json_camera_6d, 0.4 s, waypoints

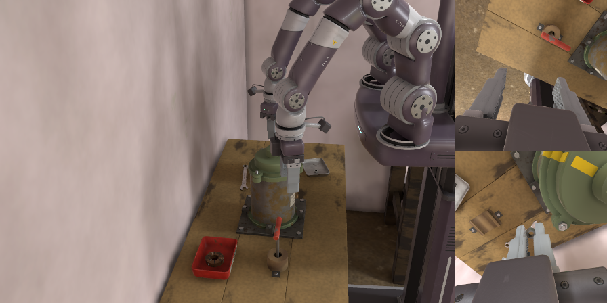R 151 -57 1602, 5 87 49, -53 44 -73, 12. L 153 69 1209, 5 87 48, -9 -48 87, 66. Base. Camera 1728, -5 -87 -48
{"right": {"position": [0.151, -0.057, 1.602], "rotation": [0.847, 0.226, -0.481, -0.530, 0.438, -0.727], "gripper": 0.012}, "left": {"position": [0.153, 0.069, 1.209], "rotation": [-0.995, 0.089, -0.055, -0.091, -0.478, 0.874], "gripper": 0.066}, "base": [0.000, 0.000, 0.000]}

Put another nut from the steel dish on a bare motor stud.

{"right": {"position": [0.101, -0.063, 1.523], "rotation": [0.979, 0.052, -0.199, -0.199, 0.486, -0.851], "gripper": 0.000}, "left": {"position": [0.153, 0.068, 1.210], "rotation": [-0.995, 0.089, -0.055, -0.092, -0.484, 0.870], "gripper": 0.066}, "base": [0.001, -0.001, 0.000]}
